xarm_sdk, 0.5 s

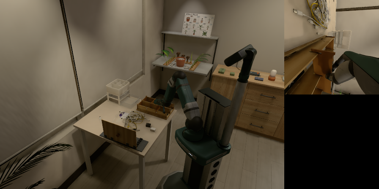R -51 -597 102, -59 -48 -65, 57 -82 8, 0, tips 16 39 124, 16 53 125, 6 45 63. Base. Camera 843 745 1151, -40 -76 -51, -89 46 0
arm.set_servo_cartesian([-50.5, -597.3, 101.6, 172.8, 49.4, 29.6])
arm.set_gripper_position(0)
arm.move_thumb(15.6, 39.3, 123.8)
arm.move_index(16.4, 53.0, 125.4)
arm.move_middle(6.4, 44.7, 62.8)
base.move(0.0, 0.0, 0.0)

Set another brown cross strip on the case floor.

arm.set_servo_cartesian([-51.7, -597.8, 91.5, 172.8, 49.4, 29.6])
arm.set_gripper_position(4)
arm.move_thumb(17.3, 50.2, 119.9)
arm.move_index(18.1, 42.0, 121.2)
arm.move_middle(6.4, 44.6, 62.6)
